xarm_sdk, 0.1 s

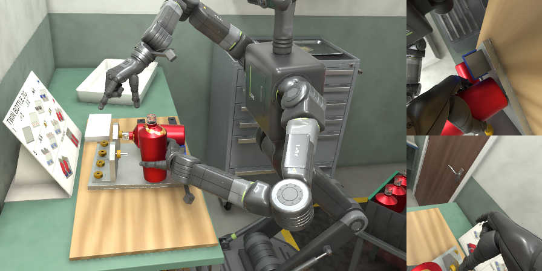R 539 99 289, 18 10 -98, 86 46 21, 72, tips 15 -12 123, 16 105 124, 6 44 74, -10 41 66, -22 39 59. L 444 81 95, 73 -62 -29, 66 75 4, 67, tips 14 0 124, 21 -83 126, 3 -82 126, -12 -83 122, -28 -87 109. Base. Camera 554 1194 762, -21 -86 -46, -98 21 5
right.set_servo_cartesian([538.6, 99.3, 289.0, 168.1, -0.4, 118.4])
right.set_gripper_position(635)
right.move_thumb(15.0, -12.3, 122.9)
right.move_index(15.6, 105.3, 123.8)
right.move_middle(6.3, 43.6, 74.0)
right.move_ring(-9.5, 40.5, 66.0)
right.move_little(-21.5, 38.6, 59.5)
left.set_servo_cartesian([444.0, 81.0, 94.9, 172.6, 73.0, 131.8])
left.set_gripper_position(596)
left.move_thumb(13.9, -0.4, 123.9)
left.move_index(20.7, -83.0, 125.5)
left.move_middle(3.4, -82.5, 125.8)
left.move_ring(-12.3, -82.9, 121.9)
left.move_little(-28.2, -87.5, 108.6)
base.move(0.0, 0.0, 0.0)

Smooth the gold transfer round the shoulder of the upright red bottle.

right.set_servo_cartesian([539.1, 99.4, 288.8, 168.1, -0.5, 118.4])
right.move_thumb(15.8, -13.0, 123.0)
right.move_index(15.6, 105.4, 123.7)
right.move_middle(6.3, 43.7, 74.1)
right.move_ring(-9.5, 40.6, 66.1)
right.move_little(-21.3, 38.9, 59.0)
left.set_servo_cartesian([444.3, 80.8, 92.2, 173.0, 72.7, 132.2])
left.set_gripper_position(467)
left.move_thumb(15.3, -63.6, 106.7)
left.move_index(20.4, -50.5, 117.7)
left.move_middle(4.2, -62.3, 120.7)
left.move_ring(-11.4, -72.7, 120.8)
left.move_little(-27.2, -80.0, 110.5)
base.move(0.0, -0.1, 0.0)
